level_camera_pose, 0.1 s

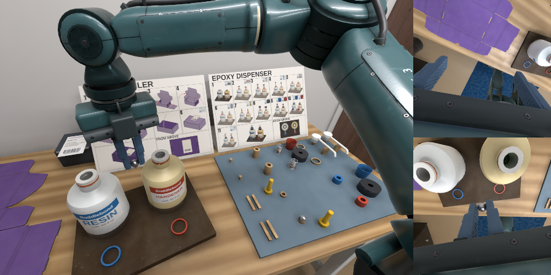R -141 246 262, -1 100 -1, 87 1 50, 15. L -542 66 133, 0 100 0, 88 0 47, 110. Base. Head -19 36. Camera 489, 0 59 80, 100 0 0
R465562316499600499587501550015 L365517283500600500588500547110 B500500500 E500500

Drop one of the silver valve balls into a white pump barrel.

R452561316499600499586502551013 E501500
